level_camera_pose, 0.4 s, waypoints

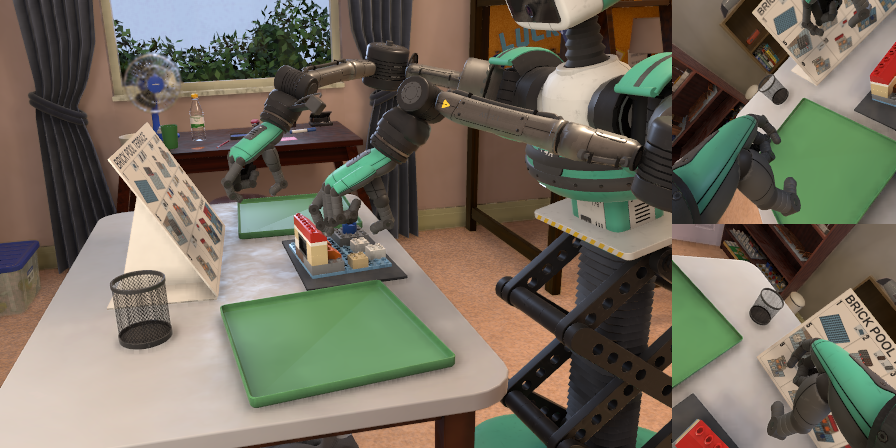R -157 298 1101, 0 100 2, -85 1 -53, 34, tips 15 13 109, 15 80 111, 7 44 74, -10 40 66, -21 39 59. L 12 299 882, 0 100 0, 100 0 -5, 33, tips 15 -13 109, 15 -80 111, 6 -43 74, -10 -40 66, -21 -39 59. Base. Camera 459, -1 30 95, 100 4 0
R461574525500600502415501447034t500500500i500500500m500500500r500500500l500500500 L503575471500600500600500495033t500500500i500500500m500500500r500500500l500500500 B500500500

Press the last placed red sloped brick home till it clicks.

R455574524500600501419500442034t500501500i500501500m500499500r500501500 L503575470500600500600500496034r500500499 B500501500
